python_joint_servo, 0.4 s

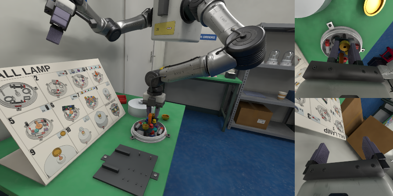R joints 67 -12 -49 55 49 -69 42, 659 186 402, 34 55 -76, -24 83 50, 94. L joints 33 59 -81 116 45 -68 103, 310 287 72, -2 1 -100, -64 77 1, 28. Torso joints 559. Base. Camera 656 778 380, -50 -79 -36, -86 51 7
right.servo_j([1.172, -0.202, -0.851, 0.965, 0.847, -1.207, 0.725])
right.gripper.move(0.094)
left.servo_j([0.581, 1.026, -1.418, 2.017, 0.790, -1.195, 1.803])
left.gripper.move(0.028)
torso.move(0.559)
base.move(0.000, 0.000, 0.000)

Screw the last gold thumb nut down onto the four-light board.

right.servo_j([1.168, -0.202, -0.852, 0.971, 0.845, -1.209, 0.729])
left.servo_j([0.527, 1.054, -1.423, 2.077, 0.723, -1.184, 1.851])
base.move(0.000, 0.000, -0.001)
